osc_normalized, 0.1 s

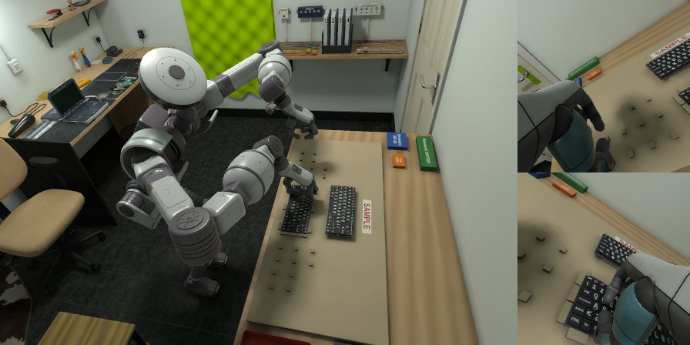R 631 -119 19, -5 1 -100, 99 -12 -6, 4, tips 24 40 133, 27 75 133, 8 54 93. L 613 117 121, 0 0 -100, -100 -6 0, 5, tips 24 -40 133, 26 -76 136, 9 -54 93. Camera 780 -1047 964, -24 72 -65, 97 21 -11

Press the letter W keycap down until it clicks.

[0.000, 0.000, 0.012, 0.006, 0.001, -0.004, 0.92, 0.000, 0.000, 0.000, 0.000, 0.000, 0.000, 0.000, 0.000, 0.000, 0.000, 0.001, 0.000, 0.000, 0.000, 0.000, 0.91, 0.000, 0.000, 0.000, 0.000, 0.000, 0.000, 0.000, 0.000, 0.000]
